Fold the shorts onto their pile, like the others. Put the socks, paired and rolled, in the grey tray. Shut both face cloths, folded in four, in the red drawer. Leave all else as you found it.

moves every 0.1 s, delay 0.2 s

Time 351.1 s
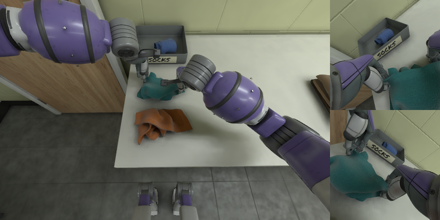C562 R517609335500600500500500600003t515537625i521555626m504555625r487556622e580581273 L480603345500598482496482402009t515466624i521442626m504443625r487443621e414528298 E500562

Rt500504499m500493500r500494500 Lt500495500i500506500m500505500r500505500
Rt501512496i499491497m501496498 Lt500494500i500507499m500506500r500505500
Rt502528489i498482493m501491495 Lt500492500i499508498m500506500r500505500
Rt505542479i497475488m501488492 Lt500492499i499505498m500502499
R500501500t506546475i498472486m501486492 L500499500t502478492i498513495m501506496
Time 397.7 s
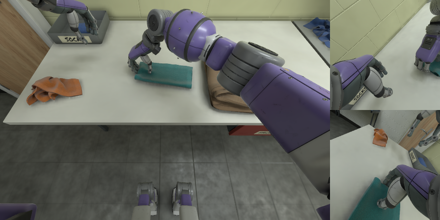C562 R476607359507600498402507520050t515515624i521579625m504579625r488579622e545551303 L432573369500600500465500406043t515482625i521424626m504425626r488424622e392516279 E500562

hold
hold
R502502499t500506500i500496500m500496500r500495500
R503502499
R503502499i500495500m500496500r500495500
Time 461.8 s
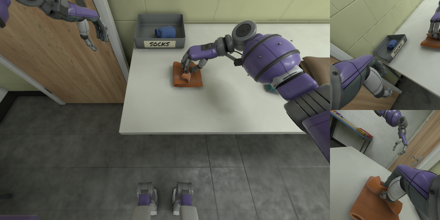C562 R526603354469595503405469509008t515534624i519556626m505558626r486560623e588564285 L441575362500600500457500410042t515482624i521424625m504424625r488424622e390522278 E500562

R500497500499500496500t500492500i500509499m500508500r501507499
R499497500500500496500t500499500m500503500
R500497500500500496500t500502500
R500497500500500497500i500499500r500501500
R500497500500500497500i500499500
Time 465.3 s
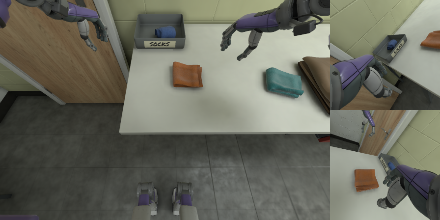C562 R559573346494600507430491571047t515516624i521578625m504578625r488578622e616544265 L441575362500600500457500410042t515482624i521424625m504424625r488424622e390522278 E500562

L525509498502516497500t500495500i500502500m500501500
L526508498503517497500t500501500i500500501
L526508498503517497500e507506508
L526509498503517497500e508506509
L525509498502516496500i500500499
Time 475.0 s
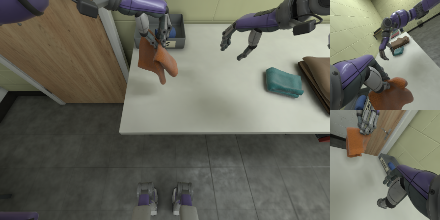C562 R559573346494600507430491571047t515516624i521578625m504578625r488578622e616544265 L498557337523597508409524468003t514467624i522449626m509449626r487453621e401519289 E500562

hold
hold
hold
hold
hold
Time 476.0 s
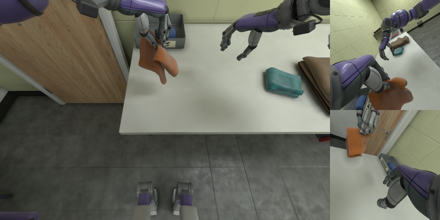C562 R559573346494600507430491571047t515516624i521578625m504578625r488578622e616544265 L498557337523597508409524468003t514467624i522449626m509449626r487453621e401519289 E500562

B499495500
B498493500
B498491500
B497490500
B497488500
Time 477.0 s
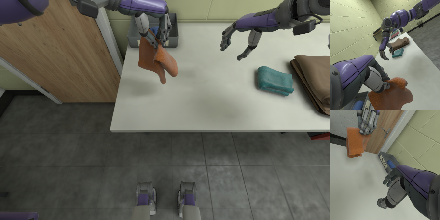C562 R559573346494600507430491571047t515516624i521578625m504578625r488578622e615544266 L498557337523597508409524468003t514467624i522449626m509449626r487453621e400519289 E500562

B494476500
B493476501
B493474501
B493472500
B492470500
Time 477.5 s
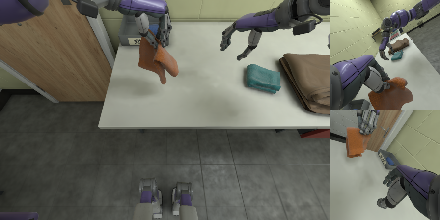C562 R559573346494600506430491571047t515516624i521578625m504578625r488578622e614544266 L498557337523597508409524468003t514467624i522449626m509449626r487453621e400519289 E500562

B492469500
B492468500
B491468500
B491466500
B491465500
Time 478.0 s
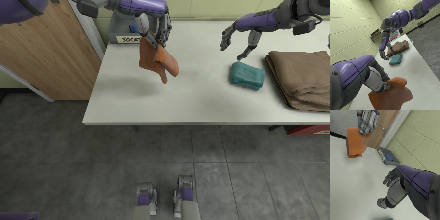C562 R559573346494600507430491571047t515516624i521578625m504578625r488578622e614544266 L498557337523597508409524468003t514467624i522449626m509449626r487453621e400519289 E500562

B490464500
B490462501
B490462501
B490462500
B489460500
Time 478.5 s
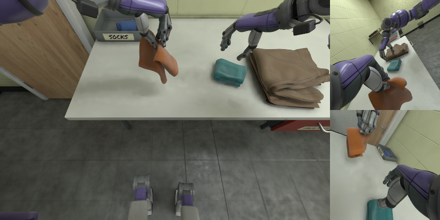C562 R559573346494600507430491571047t515516624i521578625m504578625r488578622e614544266 L498557337523597508409524468003t514467624i522449626m509449626r487453621e399519289 E500562

B489459500
B490460500
B490460500
B489459501
B489459501
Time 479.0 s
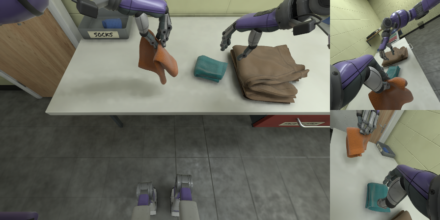C562 R559573346494600507430491571047t515516624i521578625m504578625r488578622e613544266 L498557337523597508409524468003t514467624i522449626m509449626r487453621e399519289 E500562

B489459500
B489459500
B489458500
B489459500
B489459500
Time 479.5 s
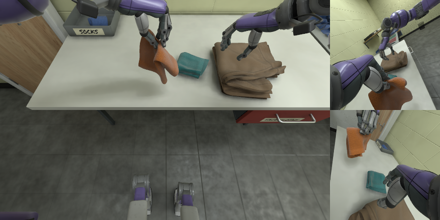C562 R559573346494600507430491571047t515516624i521578625m504578625r488578622e614544266 L498557337523597508409524468003t514467624i522449626m509449626r487453621e399519289 E500562

B489460500
B490460500
B490460501
B490461501
B490462500
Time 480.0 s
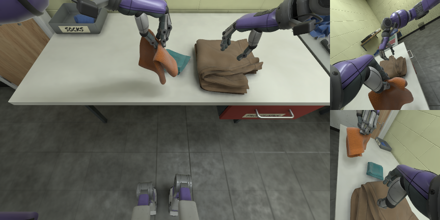C562 R559573346494600507430491571047t515516624i521578625m504578625r488578622e614544266 L498557337523597508409524468003t514467624i522449626m509449626r487453621e399519289 E500562

B490463500
B490463500
B490465500
B491465500
B492468500
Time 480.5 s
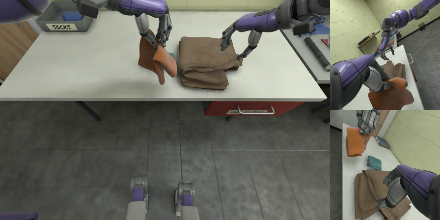C562 R559573346494600507430491571047t515516624i521578625m504578625r488578622e614544266 L498557337523597508409524468003t514467624i522449626m509449626r487453621e399519289 E500562

B492468500
B492470500
B492471501
B492473501
B493474500
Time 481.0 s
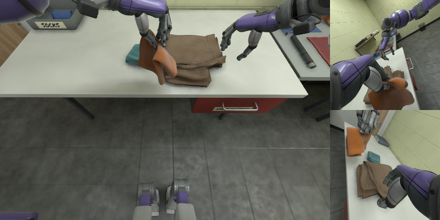C562 R559573346494600507430491571047t515516624i521578625m504578625r488578622e614544266 L498557337523597508409524468003t514467624i522449626m509449626r487453621e400519289 E500562

B494475500
B494477500
B494479500
B495481500
B496483500
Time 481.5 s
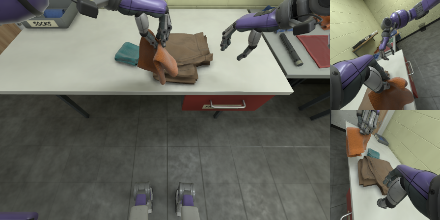C562 R559573346494600506430491571047t515516624i521578625m504578625r488578622e614544266 L498557337523597508409524467003t514467624i522449626m509449626r487453621e400519289 E500562

B496484500
B496486500
B497488500
B497490500
B498492500
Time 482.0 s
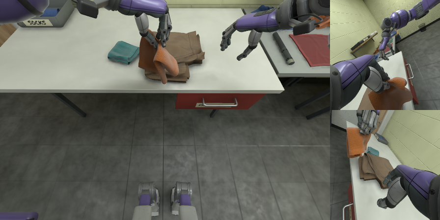C562 R559573346494600507430491571047t515516624i521578625m504578625r488578622e615544266 L498557337523597508409524468003t514467624i522449626m509449626r487453621e400519289 E500562

B498494500
B499496500
B499497500
hold
hold
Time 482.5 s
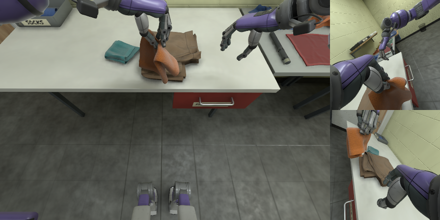C562 R559573346494600507430491571047t515516624i521578625m504578625r488578622e616544266 L498557337523597508409524468003t514467624i522449626m509449626r487453621e401519289 E500562

hold
hold
hold
hold
hold
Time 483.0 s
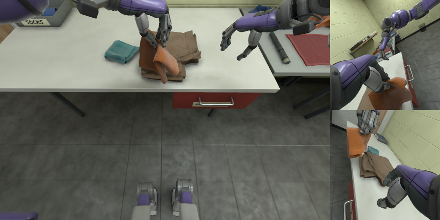C562 R559573346494600507430491571047t515516624i521578625m504578625r488578622e616544265 L498557337523597508409524468003t514467624i522449626m509449626r487453621e401519289 E500562

hold
hold
hold
hold
hold
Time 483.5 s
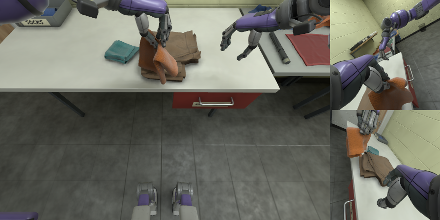C562 R559573346494600507430491571047t515516624i521578625m504578625r488578622e616544265 L498557337523597508409524468003t514467624i522449626m509449626r487453621e401519289 E500562

hold
hold
hold
hold
hold
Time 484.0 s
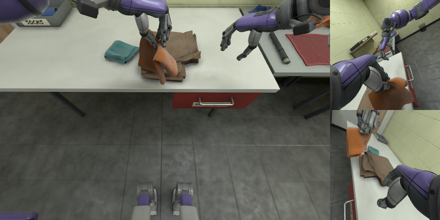C562 R559573346494600507430491571047t515516624i521578625m504578625r488578622e616544265 L498557337523597508409524468003t514467624i522449626m509449626r487453621e401519289 E500562

hold
hold
hold
hold
hold
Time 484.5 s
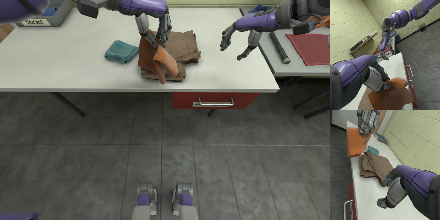C562 R559573346494600507430491571047t515516624i521578625m504578625r488578622e616544265 L498557337523597508409524468003t514467624i522449626m509449626r487453621e401519289 E500562

hold
hold
hold
hold
hold
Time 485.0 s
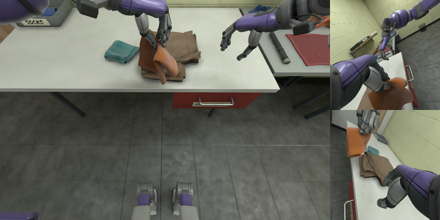C562 R559573346494600507430491571047t515516624i521578625m504578625r488578622e616544265 L498557337523597508409524468003t514467624i522449626m509449626r487453621e401519289 E500562

hold
hold
hold
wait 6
R502510489503506502500t500502500i500498500m500498500r500498500
R503520479507512504500t500504500m500499500r500496500
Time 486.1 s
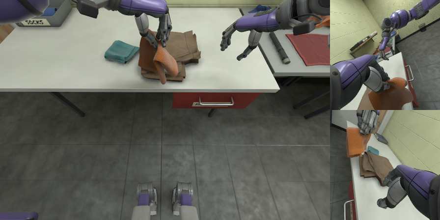C562 R559573346494600507430491571047t515516624i521578625m504578625r488578622e616544265 L498557337523597508409524468003t514467624i522449626m509449626r487453621e401519289 E500562

R504524472508514505500t501517497i500491499m500495499
R503523473508514505500t500501500i500499500m500499500
R503524474508514505500t501512498i500492499m500495499
R503524474508514505500t499494501i500502500m500499500
R503523474508514505500
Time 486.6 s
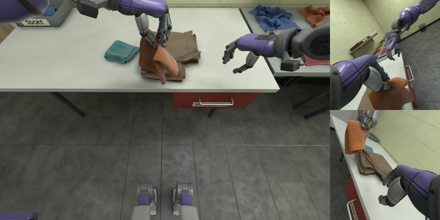C562 R560582337491598519446479581032t516526623i521572625m504574625r488575622e623541249 L498557337523597508409524468003t514467624i522449626m509449626r487453621e401519289 E500562

R502521475508513504500i500504501m500501501
R502522476508513504500
R502522477507513505500e501503487
R501523484508511504500
R501526494508509502500
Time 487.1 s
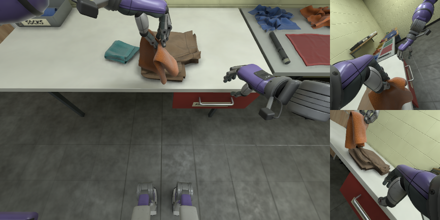C562 R561594324490593535469463588038t515521624i521574626m504574625r488575622e626535237 L498557337523597508409524468003t514467624i522449626m509449626r487453621e401519289 E500562

R500527502507508501500
R500527504507507501500
R500528503507507501500
R500528503507507501500
R500528503507507500500
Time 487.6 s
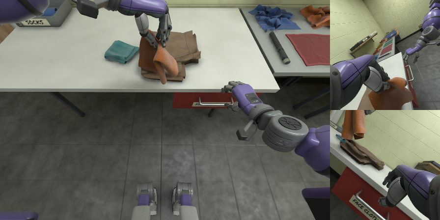C562 R561607321493587550486450585039t515520624i521574626m504574625r488574622e623550231 L498558337523597508409524468003t514467624i522449626m509449626r487453621e401519289 E500562

R500527503507507500500e481534490
R500527503507507501500
R499527503507507501500
R499520501504505500500
R499508500502502500500
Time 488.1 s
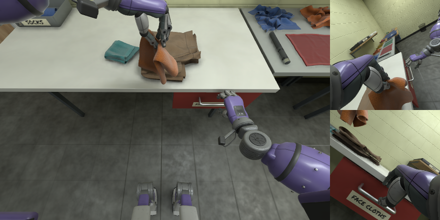C562 R562622323499579561497439579039t515520624i521574626m504574625r488574622e613570225 L498557337523597508409524468003t514467624i522449626m509449626r487453621e401519289 E500562

R500501500
hold
hold
R500504504t500505500i500495500m500495500r500495500
R500508508t501510499i500494499m500497499
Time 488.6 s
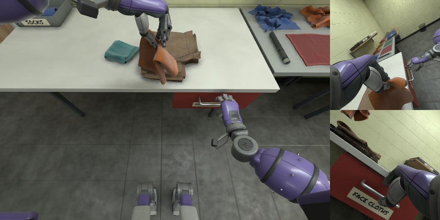C562 R561627324501576564501436576039t515520624i521574626m504574625r488574622e608576223 L498557337523597508409524468003t514467624i522449626m509449626r487453621e401519289 E500562

R500510509t500502500i500497500m500498500r500498500
R500509508t501505499i500496499m500498499r500498500
R500509509t501515496i500490498m500494499r500499500
R500510509t500502500i500498500m500499500
R500510509t500508498i500496499m500497499
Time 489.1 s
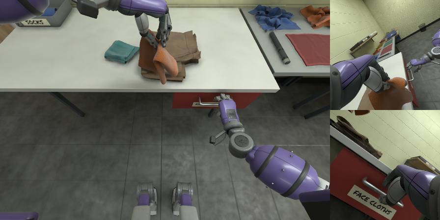C562 R562631328501576564501436576026t515527624i521568625m504570625r488570622e606579225 L498558337523597508409524468003t514467624i522449626m509449626r487453621e401519289 E500562

R500509508t499489503i500506501m500502501
R500505505
R500502502
Rt500497500
Rt500505500i500498500m500497500r500497500
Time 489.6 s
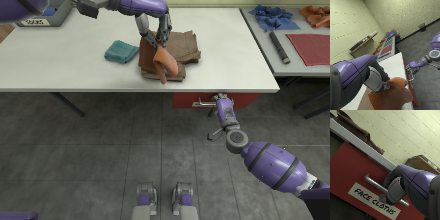C562 R562635331501576564501436576027t515526625i521568625m504568625r488569622e602582227 L498557337523597508409524468003t514467624i522449626m509449626r487453621e401519289 E500562

Rt500507500i500496500m500495500r500495500
Rt500506500m500495500r500495500
Rt500505500i500496500m500495500r500495500
Rt500505500i500496500m500495500r500495500
Rt500505500i500496500m500495500r500495500
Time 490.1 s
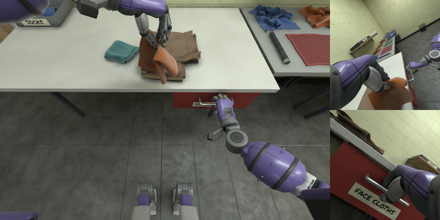C562 R562635331501576564501436576018t515531625i521565625m504564625r488564622e602582227 L498557337523597508409524468003t514467624i522449626m509449626r487453621e401519289 E500562

Rt500505500i500496500m500495500r500495500
Rt500505500i500496500m500495500r500495500
Ri500496500m500495500r500495500
Rt500500499i500496500m500495500r500495500
Ri500496500m500495500r500499500
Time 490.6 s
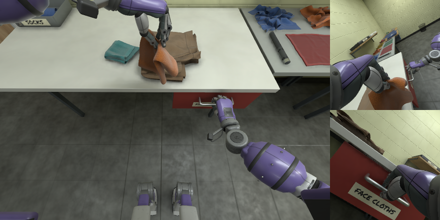C562 R562635331501577564501436577006t515537625i521559625m504556626r488557622e602582227 L498558337523597508409524468003t514467624i522449626m509449626r487453621e401519289 E500562

Ri500495500
Ri500495500
Rt501507498i500497499m500498499r500498499
Rt502522492i499490495m501494496r500496498
Rt504535483i499483491m501490494r501495498
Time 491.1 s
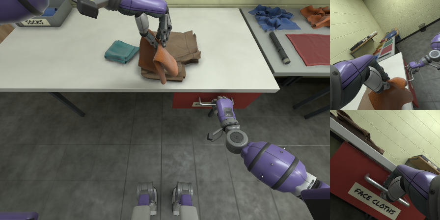C562 R562635331501576564501436576001t515536624i521553626m504551626r487555622e602582227 L498558337523597508409524468003t514467624i522449626m509449626r487453621e401519289 E500562

R500499497t505536480i499481489m501489493r501494497
R500497495t505534481i500481490
R501496493t505532482i502480489
R500495490r501494497e506494497
R499495483500500500500t505532481i499480490r501495498
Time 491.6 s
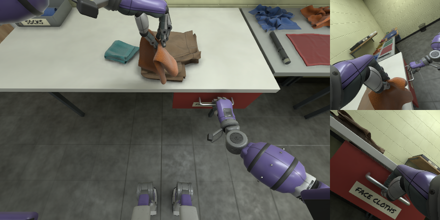C562 R562636331501577564501436577000t515542622i520552624m505549624r488554621e602582227 L498558336523597508409524468003t514467624i522449626m509449626r487453621e401519288 E500562

R499495476499500500500
R499495473
R499495473499500500500
R499495473
R499495473499500500500
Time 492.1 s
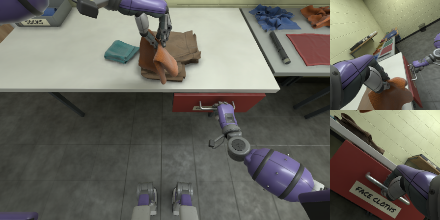C562 R562636324501578563501437578000t516543622i521553625m505550624r488555622e604580224 L498558336523597508409524468003t514467624i522449626m509449626r487453621e401519288 E500562

R499495473
R499495473499501500500
R499495473
R499495473499500500500e509487491
R499495473
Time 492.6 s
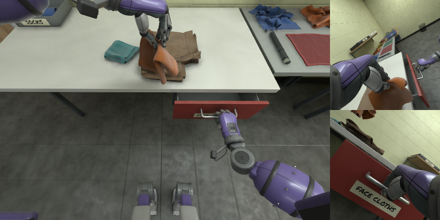C562 R562636313501579561501439579000t516543622i521553625m505550624r488555622e607576218 L498558336523597508409524467003t514467624i522449626m509449626r487453621e401519288 E500562

R499495472499500500500
R499495472499500500500
R498495473499500500500
R498495473499500500500
R499495472499500500500
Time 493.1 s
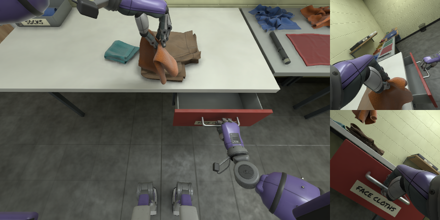C562 R561636302501580560501440580000t516543622i521553625m505550624r488555622e609572213 L498558336523597508409524467003t514467624i522449626m509449626r487453621e401519288 E500562

R499495472499500500500
R498495473499500500500
R498495472
R498494473499500501500
R498494480
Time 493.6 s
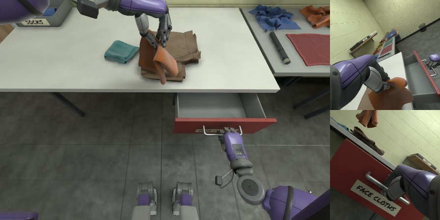C562 R561636292501581558501442581000t516543622i521553625m505550624r488555622e611568209 L498558336523597508409524468003t514467624i522449626m509449626r487453621e401519288 E500562

hold
R499495493500501500500
hold
R498494493500500500500
hold
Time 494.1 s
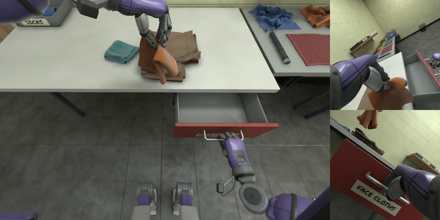C562 R561636288501582557501443582000t516543622i521553625m505550624r488555622e612566207 L498558336523597508409524467003t514467624i522449626m509449626r487453621e401519288 E500562

R498495492
R498495488
R498495484
R498494482
R498494484
hold
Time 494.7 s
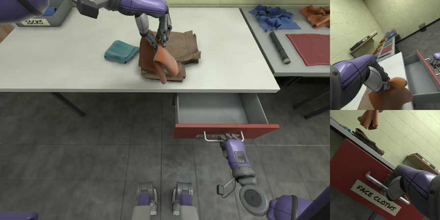C562 R561636286501582557501443582000t516544622i521553625m505550624r488555622e612566207 L498558336523597508409524467003t514467624i522449626m509449626r487453621e401519288 E500562

hold
hold
R498495486499500500500e504493500
R498495480e505491498
R498494476499500500500
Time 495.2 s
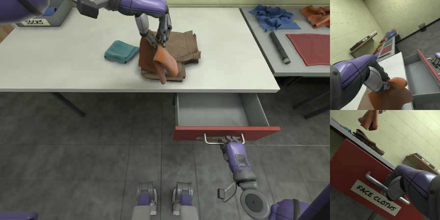C562 R561636284501582557501443582000t516543622i521553625m505550624r488555622e612565206 L498558336523597508409524467003t514467624i522449626m509449626r487453621e401519288 E500562

R498494477
R498494483
hold
hold
R498495485499500500500
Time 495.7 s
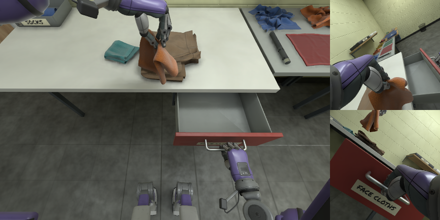C562 R561636277501583556501444583000t516543622i521553625m505550624r488555622e613563205 L498558336523597508409524468003t514467624i522449626m509449626r487453621e401519288 E500562

R498495479
R498494475498500500500
R498494476
R498494482
hold
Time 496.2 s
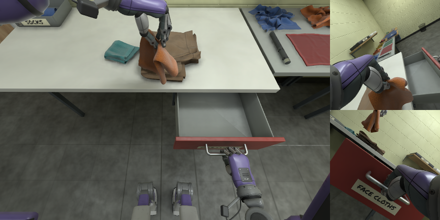C562 R561636272501584555501445584000t516544622i521553625m505550624r488555622e614561204 L498558336523597508409524468003t514467624i522449626m509449626r487453621e401519288 E500562

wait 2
R499496496t502517492i499489495m500494497r500497499
R499497499t500499500i500499500m500499500r500499500
R499497499i500501500m500501500r500501500
Rt500499500i500502500m500502500r500502500
Rt500499500i500502500m500503500r500503500
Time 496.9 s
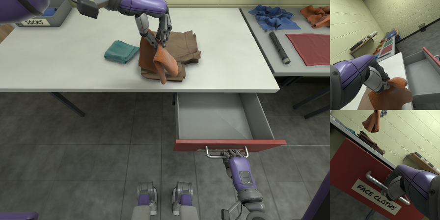C562 R561637271501584554501446584000t516543622i521554625m504550625r488555622e614561203 L498558337523597508409524468003t514467624i522449626m509449626r487453621e401519289 E500562

Rt500498500i500502500m500503500r500503500
R500499499t500490501i500509500m500514501r500509500
Rt500481501i500515500m500515500r500513499
Rt500485501i500512500m500516499r500510499
Rt500492500m500507499
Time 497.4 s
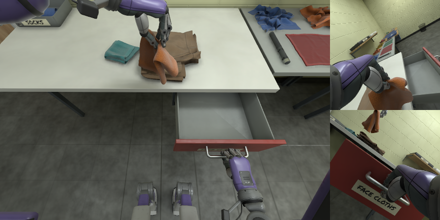C562 R561636271501584555501445584005t515538623i521558625m504556625r488560622e614560203 L498558337523597508409524468003t514467624i522449626m509449626r487453621e401519289 E500562

Rt500499500
hold
hold
hold
R500493496 L509506493500503503500
R500486491499500500500 L518512486499506506500
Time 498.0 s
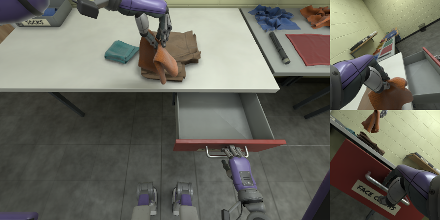C562 R561636270501584555501445584032t515524624i521570625m504570625r488570621e614560203 L498558337523597508409524468003t514467624i522449626m509449626r487453621e401519289 E500562

R500484489 L521515482499506507500
R500484490 L521514482499506507500
R500483489499500500500 L521515482499507508500
R502483489 L521515483498507508500
R509483492499500500500 L521514483498507507500e523493513
